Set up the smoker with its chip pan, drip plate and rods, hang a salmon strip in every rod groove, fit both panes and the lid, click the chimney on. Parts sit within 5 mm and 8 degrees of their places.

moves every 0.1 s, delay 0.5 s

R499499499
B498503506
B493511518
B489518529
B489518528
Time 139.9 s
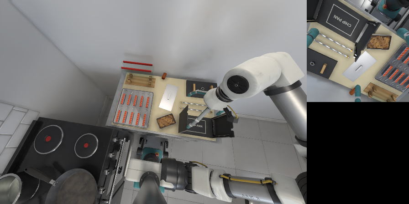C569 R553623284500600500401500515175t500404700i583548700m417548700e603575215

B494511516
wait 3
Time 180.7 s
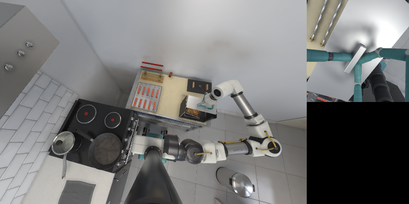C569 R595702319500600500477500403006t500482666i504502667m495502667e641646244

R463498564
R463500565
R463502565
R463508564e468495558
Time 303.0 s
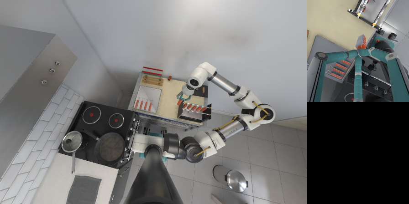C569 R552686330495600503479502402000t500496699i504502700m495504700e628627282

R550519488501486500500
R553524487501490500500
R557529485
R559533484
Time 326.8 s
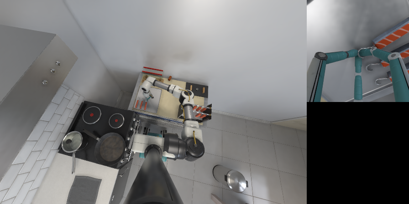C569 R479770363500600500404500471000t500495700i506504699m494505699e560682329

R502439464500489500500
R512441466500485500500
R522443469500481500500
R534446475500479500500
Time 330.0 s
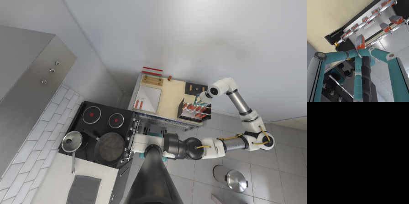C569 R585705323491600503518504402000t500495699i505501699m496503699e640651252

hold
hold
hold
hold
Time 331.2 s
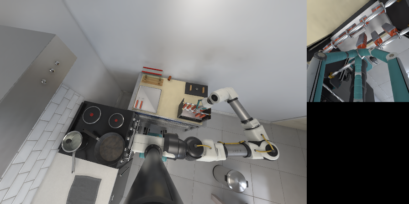C569 R594720319492600503518504402000t500495699i505501699m496503699e641652239

R497503493
R497502495
Rt500502499i496499498m504497498
Rt500496499i502503499m498501499
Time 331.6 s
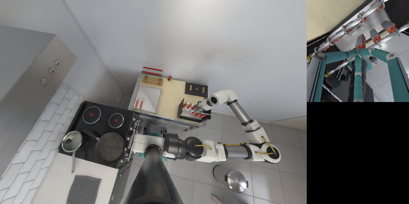C569 R594722316492600503519505402000t500495699i505501699m496503699e641651236

Rt500492500i506505500m493503500
Ri506505500
hold
hold
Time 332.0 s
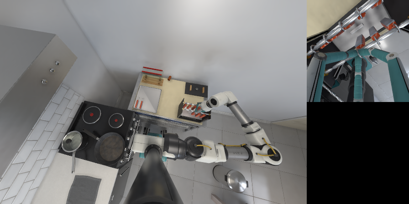C569 R593723314491600503519505402000t500495699i505501699m496503699e641651234

hold
hold
hold
hold
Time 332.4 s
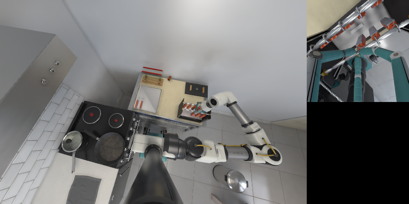C569 R593723314491600503519505402012t500487699i511506699m489506699e641650234

hold
hold
hold
hold
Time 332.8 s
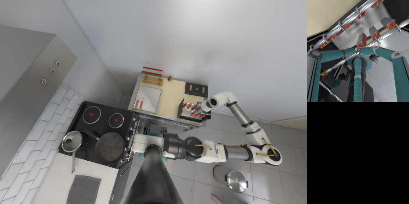C569 R593723314491600503519505402013t500487699i511507699m489507699e641650234

hold
hold
hold
hold
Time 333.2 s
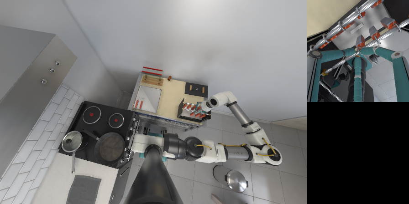C569 R593723314491600503519505402013t500487699i512507699m489507699e641650234

hold
R497489500500500499500
R494479501500501499500
R483476506500505499500
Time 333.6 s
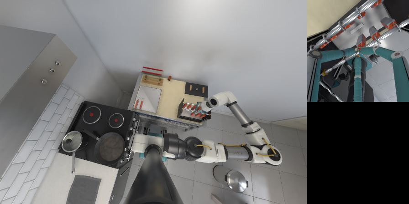C569 R593723314491600503519505402014t500487699i512507699m489507699e641650234

R470479511500509499500
R454485518499514499500i499500500
R441489524499517499500
R433493528499520499500e491512575
R429498528499520499500e485511579
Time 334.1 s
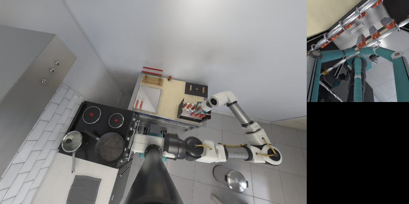C569 R593721314492600503518505402014t500487699i512507699m489507699e641650234

R428504528499521499500e478510581
R428509527499522499500
R429515527499523500500
R431519527499523500500
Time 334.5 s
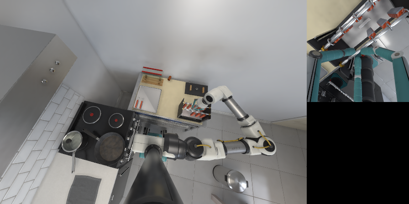C569 R581716319493600504506504400013t500487699i511507699m489507699e641653248

R432524526499523500500
R433526526499523500500
R433528526499522499500
R433529526499522499500
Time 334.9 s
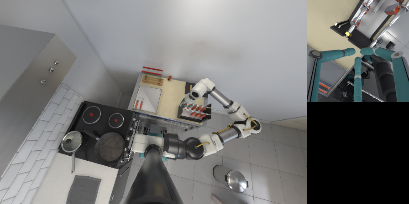C569 R560716328495600504484503401013t500487699i511507699m489506699e635656275

R433529526499522499500
R433529526500522500500
R433529526500522500500
R434530526500521500500
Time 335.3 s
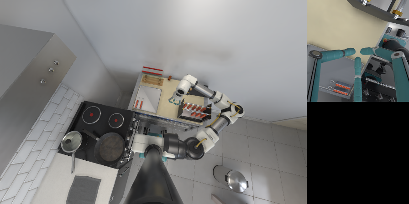C569 R540723336496600503461501408013t500487699i511507699m489506699e622661297

R434529526500521500500
R434529527500521499500
R434529526500522499500
R433529526500522499500
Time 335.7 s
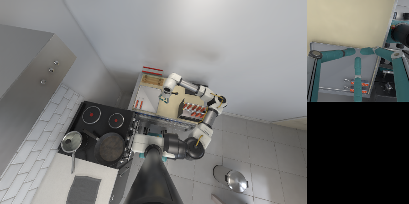C569 R520732345498600502440500420013t500487699i511507699m489506699e604667314

R434529526500522500500
R435530525500521500500
R440532524500520500500
R447535521500517500500
